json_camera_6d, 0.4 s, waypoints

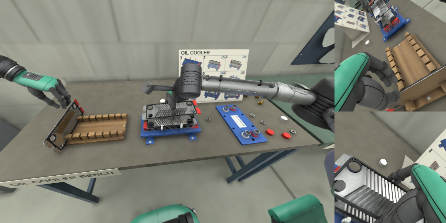R 16 -13 472, -5 68 74, -13 -73 67, 81, tips 16 1 125, 24 98 127, 6 96 125, -10 42 56, -22 41 51. L -433 -27 452, 3 71 70, -99 11 -8, 14, tips 15 -33 125, 24 -61 126, 6 -61 125, -10 -40 66, -21 -39 59. Base. Head -14 37. Camera 1296, 3 -72 -70
{"right": {"position": [0.016, -0.013, 0.472], "rotation": [-0.991, 0.061, -0.121, -0.126, -0.734, 0.667], "gripper": 0.081, "thumb": [0.016, 0.001, 0.125], "index": [0.024, 0.098, 0.127], "middle": [0.006, 0.096, 0.125], "ring": [-0.010, 0.042, 0.056], "little": [-0.022, 0.041, 0.051]}, "left": {"position": [-0.433, -0.027, 0.452], "rotation": [0.134, 0.695, -0.707, -0.991, 0.113, -0.076], "gripper": 0.014, "thumb": [0.015, -0.033, 0.125], "index": [0.024, -0.061, 0.126], "middle": [0.006, -0.061, 0.125], "ring": [-0.010, -0.040, 0.066], "little": [-0.021, -0.039, 0.059]}, "base": [0.000, 0.000, 0.000], "head": [-0.243, 0.648]}

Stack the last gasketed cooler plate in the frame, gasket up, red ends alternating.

{"right": {"position": [0.016, -0.009, 0.475], "rotation": [-0.991, 0.059, -0.122, -0.126, -0.734, 0.668], "gripper": 0.067, "thumb": [0.016, 0.016, 0.126], "index": [0.024, 0.093, 0.127], "middle": [0.006, 0.085, 0.124], "ring": [-0.011, 0.042, 0.056], "little": [-0.021, 0.041, 0.051]}, "left": {"position": [-0.435, -0.020, 0.458], "rotation": [0.137, 0.698, -0.703, -0.990, 0.106, -0.088], "gripper": 0.014, "thumb": [0.015, -0.032, 0.125], "index": [0.024, -0.061, 0.126], "middle": [0.006, -0.062, 0.125], "ring": [-0.009, -0.040, 0.064], "little": [-0.021, -0.040, 0.059]}, "base": [0.000, 0.000, 0.000], "head": [-0.242, 0.649]}
